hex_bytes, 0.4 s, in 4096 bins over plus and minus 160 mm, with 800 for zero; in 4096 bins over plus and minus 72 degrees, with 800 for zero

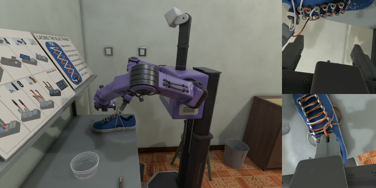R -121 423 953, -45 89 4, 10 0 99, 4. L -214 391 885, -11 64 76, -99 0 -14, 94. Base. Camera 567, 1 31 95, 100 -2 0

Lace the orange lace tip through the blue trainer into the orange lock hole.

7E98058247F480F80AFFF800800800800800800008800800800
